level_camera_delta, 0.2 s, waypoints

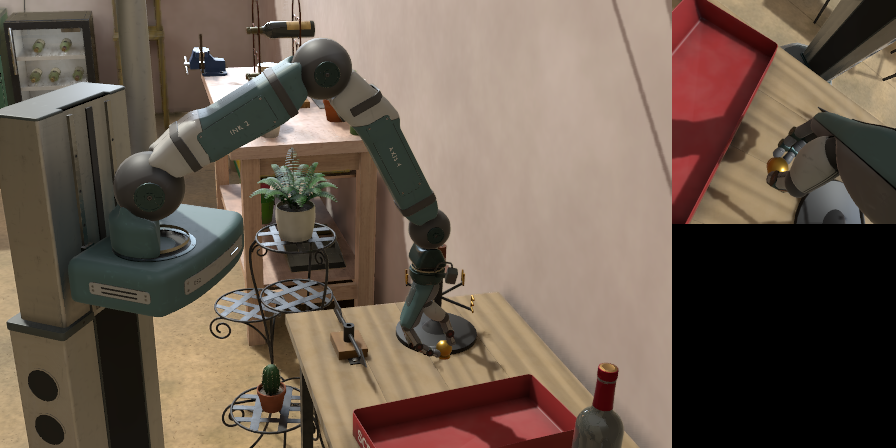R 205 798 1349, 60 80 1, -80 60 -1, 20, tips 15 30 124, 24 63 125, 5 66 125. Base. Camera 897, 0 38 93, 100 0 0

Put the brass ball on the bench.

R510540490500498500485t501522493i499491497m500487495 B501500500
